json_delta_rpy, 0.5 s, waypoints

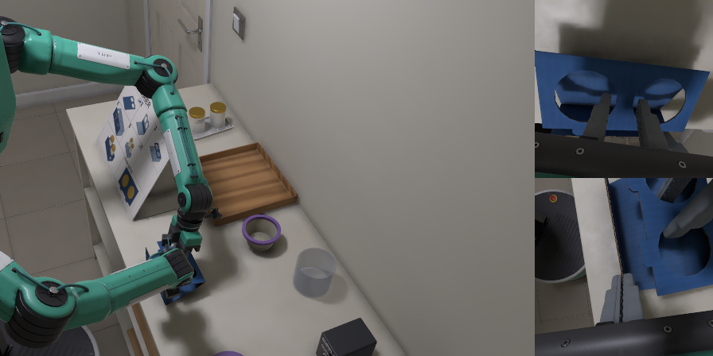R 547 12 62, -25 35 -90, 82 58 -1, 1. L 558 108 63, -15 -28 -95, 59 -79 14, 30. Base. Camera 844 -870 1318, -5 74 -67, 98 16 10

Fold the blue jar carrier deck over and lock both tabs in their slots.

{"right": {"position": {"x": 1.3, "y": -0.7, "z": -0.3}, "rotation": {"roll": -0.1, "pitch": -0.2, "yaw": -0.6}, "grip": 0.00}, "left": {"position": {"x": -1.7, "y": -0.2, "z": -4.2}, "rotation": {"roll": 0.4, "pitch": 0.1, "yaw": 0.0}, "grip": 0.00}}
